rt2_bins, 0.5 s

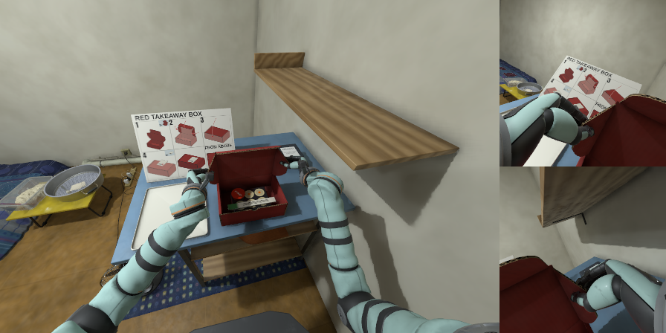R 572 -236 980, 66 63 -41, 69 -72 0, 0, tips 15 33 104, 21 44 105, 4 44 104. L 561 34 984, 68 -61 -41, -67 -75 0, 0, tips 14 -33 104, 16 -43 105, 5 -43 105. Base. Head -11 36. Camera 137 -18 1387, 72 -15 -68, -19 -98 2

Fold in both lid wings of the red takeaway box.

0 121 134 125 128 128 106 255 128 128 128 128 128 128 128 128 128 121 119 126 127 127 145 255 128 128 128 128 128 128 128 128 128 128 128 128 128 128
